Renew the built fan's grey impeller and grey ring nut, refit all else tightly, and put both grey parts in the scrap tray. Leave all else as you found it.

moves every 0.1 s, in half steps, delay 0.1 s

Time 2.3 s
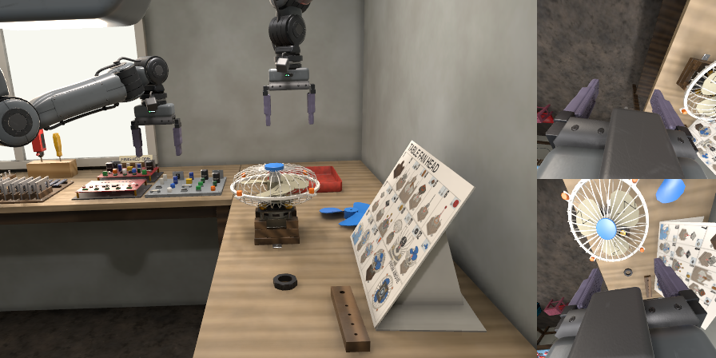C515 R512540518500600500600500500094e557444467 L426559534500600500600500500094e369526466

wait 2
Le489500510
Le481500516
Le483500516
Le485498517
hold
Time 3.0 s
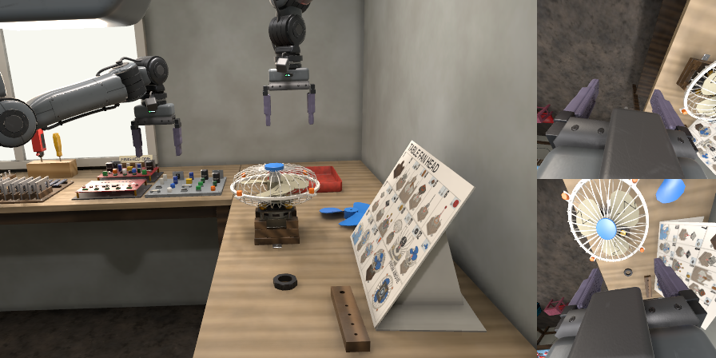C515 R512540518500600500600500500094e557444467 L426559534500600500600500500094e366526470

hold
hold
B501500498
B503501492
B507503484
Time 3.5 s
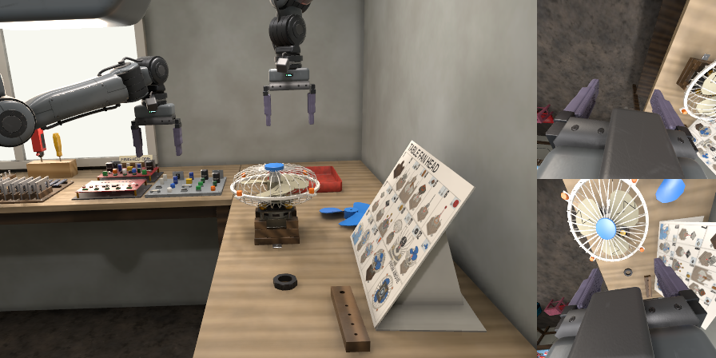C515 R512540517500600500600500499094e557444466 L426559534500600500600500499094e366525471

B512504474
B516505465
B520506456
B524506448
B527507442
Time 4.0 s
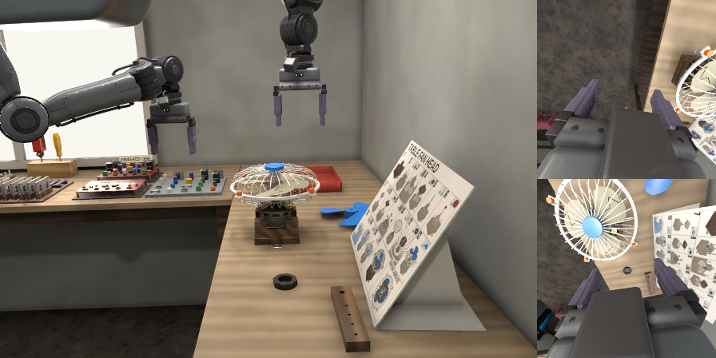C515 R520540511500600500599500485094e557444455 L438560541500600500599500485094e369525487

B529508436
B531509430
B534509426
B535509423
B536509422
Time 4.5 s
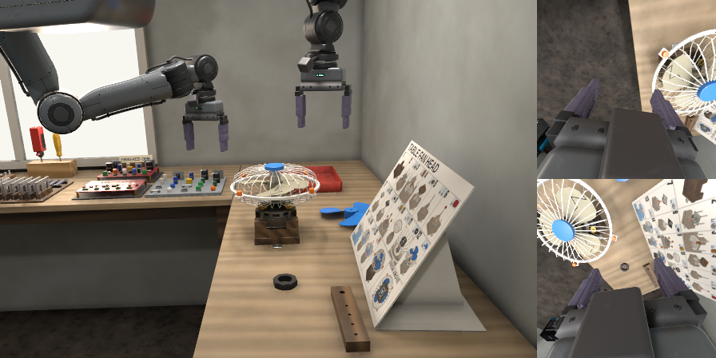C515 R533540498500600500591500459094e553444433 L461559548500600500591500459094e380525515

B536509421
B537509420
B536509421
B535509424
B533509427
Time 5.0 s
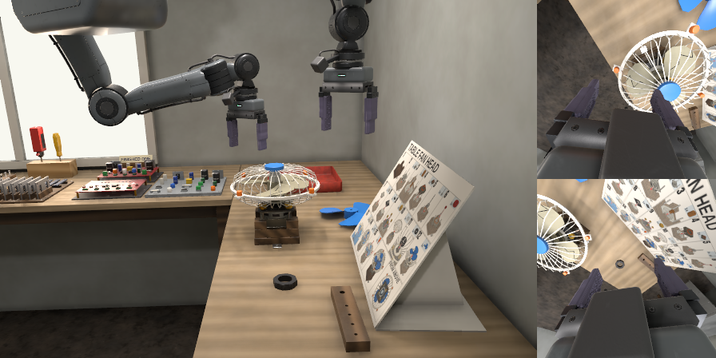C515 R543540479500600500575500433094e542444412 L489559549500600500575500433094e402525541

B531508432
B528508437
B525507444
B522506451
B519505459
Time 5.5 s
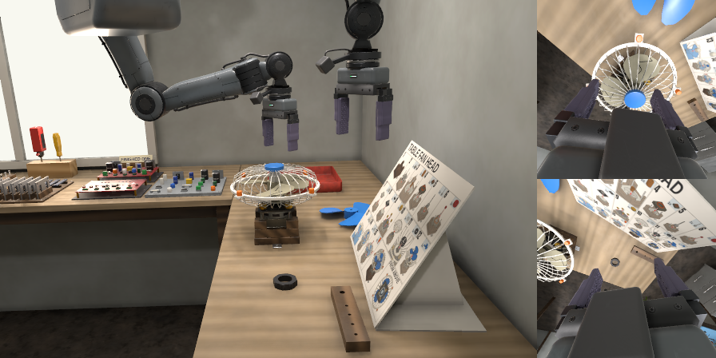C515 R546540464500600500557500418094e530444398 L509559544500600500557500418094e423525556

B515505467
B511504475
B507502485
B503501494
hold
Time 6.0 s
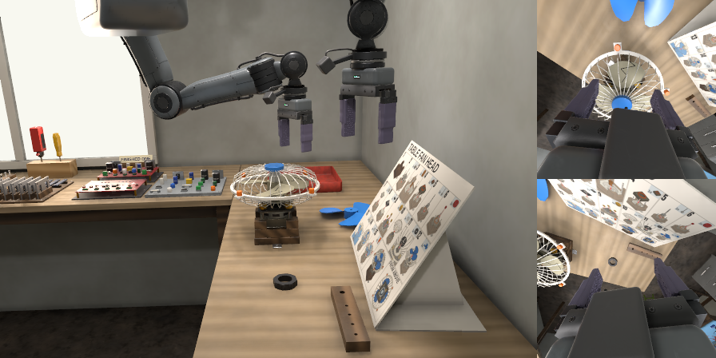C515 R546540458500600500550500414094e525444394 L517559541500600500550500414094e431525560

hold
hold
hold
hold
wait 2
R494504509500496500460 L499504512500500500470
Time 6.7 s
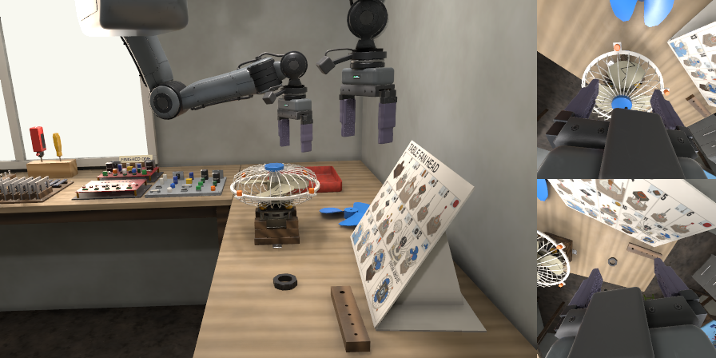C515 R546540458500600500550500414094e525444394 L516559541500600500550500414094e431525560

R486508521500488500460 L495508528
R473512538500480500460 L491512549
R463516554500472500500 L490516570
R455522569500464500500 L487522588
R446526579502458501460e560496586 L484526601
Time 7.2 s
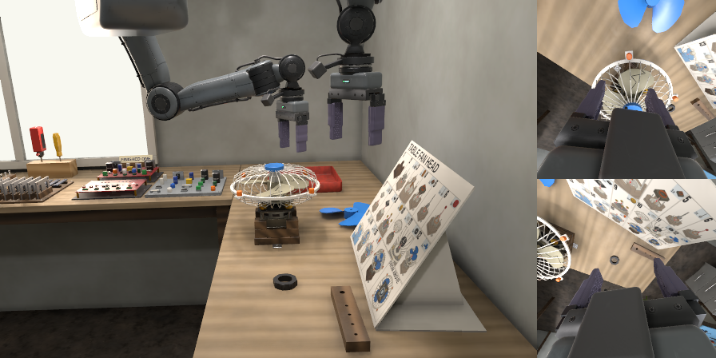C515 R539543468500600500565499424079e534443404 L514563553500600500550500414064e426527563

R443528582500456500460 L483528605
R443528584500454500466 L482528607
R443528584502454501500 L483526605
R443528584502454501500e539516620 L483528605e492500508
R443528584500456500500 L483528605e498498514
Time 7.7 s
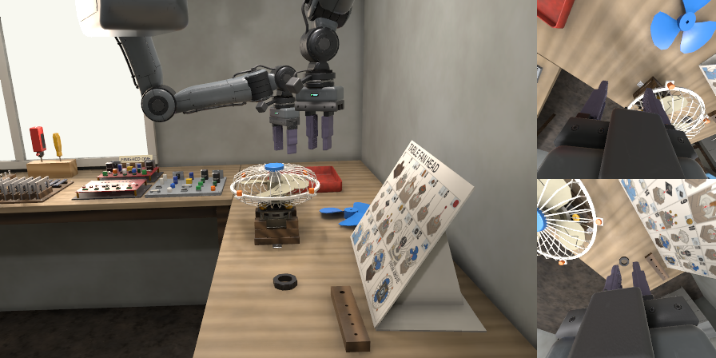C515 R523551490500600500591500458023e548445435 L510570582500600500550500414064e421528567

R443528584500456500500 L483526603
R443528584499454502500 L486522592
R443528582500454500500 L489518574
R443528582502454501500e484528618 L493512552
R443528584502454501500e479522612 L496508532
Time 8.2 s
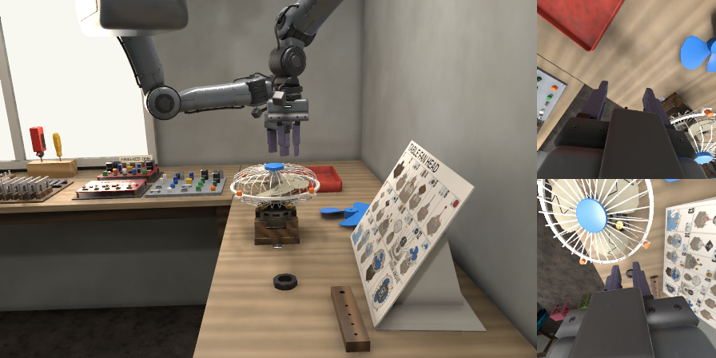C515 R508559513500600500600500500023e549453469 L506576606500600500550500414064e423527570

R443528584500456500500e469524612 L497504518
R443528582500456500500e460526605 L497502510
R443526584500456500500e456522598
R443528582500454500500e449524592
R446528579500456500500e445520585
